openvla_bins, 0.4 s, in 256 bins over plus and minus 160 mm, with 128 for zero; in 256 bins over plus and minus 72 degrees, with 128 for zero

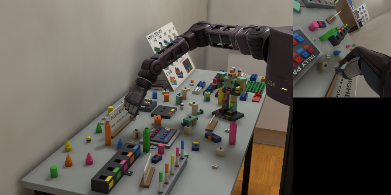R -52 72 1684, -28 86 42, -35 32 -88, 4, tips 15 27 104, 13 50 106, 6 38 52, -9 36 47, -18 35 43. Base. Camera 1519, 1 -94 -35

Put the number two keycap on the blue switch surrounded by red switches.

128 128 128 128 128 128 0 128 128 128 128 128 128 128 128 128 128 128 128 128 128 128 106 101 128
